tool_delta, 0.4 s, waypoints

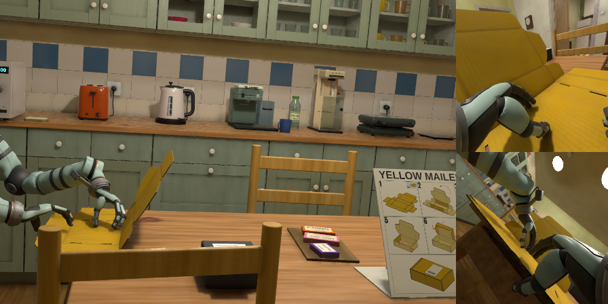R -425 451 1433, 56 77 31, 68 -64 37, 55, tips 13 4 104, 18 72 106, 4 72 105. L -313 443 1494, -5 81 -58, -96 12 24, 42, tips 16 -13 105, 18 -67 105, 4 -68 105. Base. Camera 460, 1 14 99, 100 -8 0

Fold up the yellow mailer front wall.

R496524490531495507502t497501501i500503500m500503500 L493502511499499500504t486505498i500500500m499502502
